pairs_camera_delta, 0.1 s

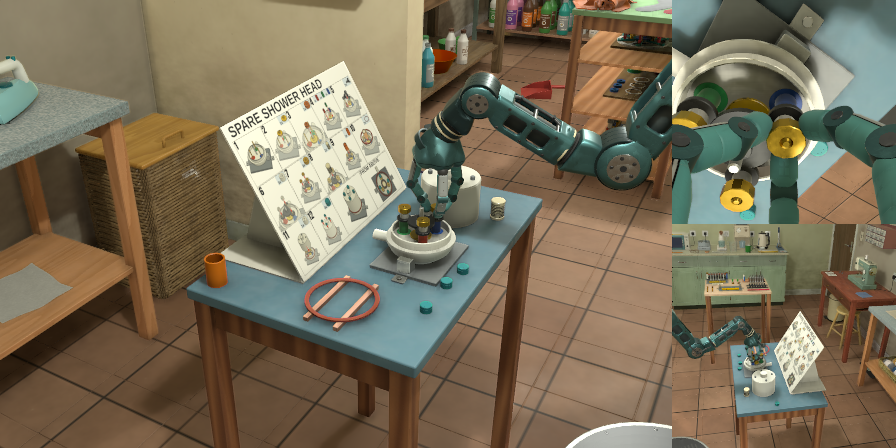R 193 -33 1423, 3 88 48, 90 19 -39, 18, tips 0 -17 153, 17 10 152, -13 8 153. Base. Camera 766, -2 -88 -48

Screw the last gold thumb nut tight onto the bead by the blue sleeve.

position x=+1 y=+0 z=+0 rotation rx=+0.2 ry=+8.3 rz=+4.6 grip=-16 thumb thumb_x=+0 thumb_y=+26 thumb_z=-14 index index_x=-30 index_y=-18 index_z=-21 middle middle_x=+28 middle_y=-16 middle_z=-21 | base forward=+0 left=+0 turn_left=+0.0
